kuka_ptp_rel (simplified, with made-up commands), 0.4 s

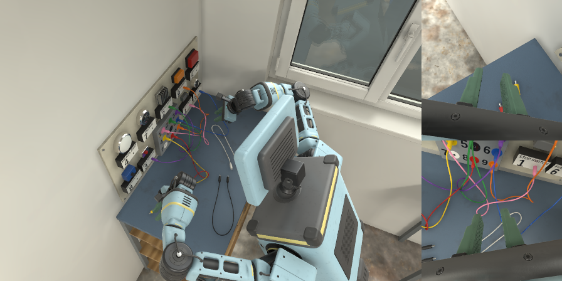R joints 151 62 -89 118 80 -87 29, 541 -307 263, 61 -5 -79, 33 -89 31, 28. L joints 139 25 -103 100 69 -102 119, 590 187 125, 42 48 -77, 75 -67 -1, 28. Torso joints 313. Base. Camera 177 586 1279, 25 -57 -78, -91 -42 1

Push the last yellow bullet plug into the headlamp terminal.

R: PTP_REL {A1 1.28, A2 10.95, A3 7.19, A4 -10.43, A5 21.72, A6 -8.38, A7 -23.67}
L: PTP_REL {A1 -7.49, A2 -17.90, A3 -4.01, A4 -24.64, A5 -2.03, A6 -1.18, A7 5.92}
SET_torso({t1 -1.3})
